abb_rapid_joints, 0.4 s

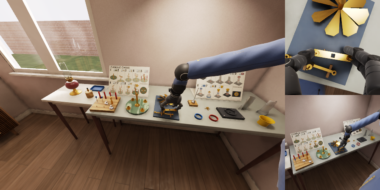R joints 124 49 -128 128 -67 -10 -106, 687 -305 848, 33 -7 -94, -2 -100 6, 83, tips 0 -57 177, 15 37 177, -15 61 178. Torso joints 540. Base. Head -7 34. Camera 143 -17 1373, 82 -10 -57, -12 -99 0
MoveAbsJ [123.7,49.3,-128.0,128.1,-66.7,-9.9,-105.8], vmax, fine, tool0;
g_MoveTo 83.4;
Set_thumb [0.0,-56.9,176.6];
Set_index [15.2,37.4,177.0];
Set_middle [-15.2,60.6,178.0];
Set_torso [539.7];
Set_base [0.0,0.0,0.0];
Set_head [-7.1,34.4];

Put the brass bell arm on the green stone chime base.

MoveAbsJ [126.4,47.3,-126.0,127.5,-68.5,-5.7,-103.5], vmax, fine, tool0;
g_MoveTo 68.6;
Set_thumb [0.0,-43.2,175.7];
Set_index [15.2,37.0,176.9];
Set_middle [-15.2,40.9,177.2];
Set_base [-0.2,0.0,0.0];
